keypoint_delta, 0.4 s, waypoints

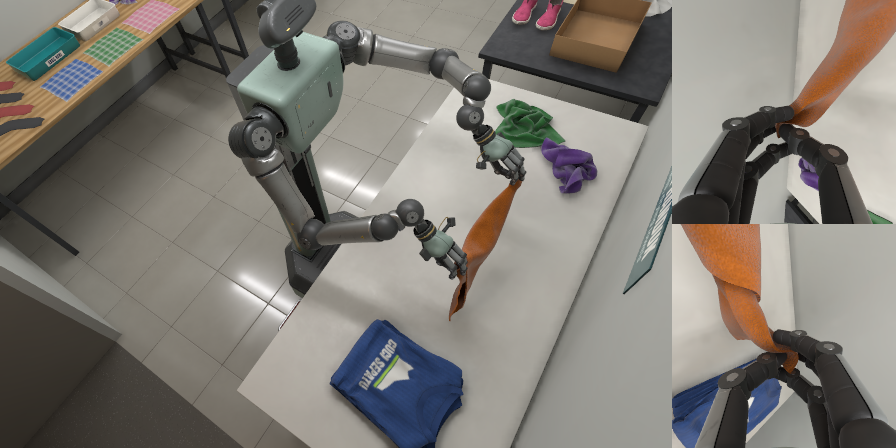R 189 1186 556, 55 71 -44, 57 -70 -43, 2, tips 0 -5 143, 23 -2 143, 0 15 148, -23 -10 141. L 389 1106 815, 57 67 -47, -54 74 40, 0, tips 0 3 143, 23 1 142, 0 -15 149, -23 8 141. Base. Camera 2266, -12 84 53, 99 14 0

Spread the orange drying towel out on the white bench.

R513532541500508516497516520t500518489i500496497m500481493r500499500 L496474482504491490498497494t500481488i500501499m500522491r500500499 B500500500
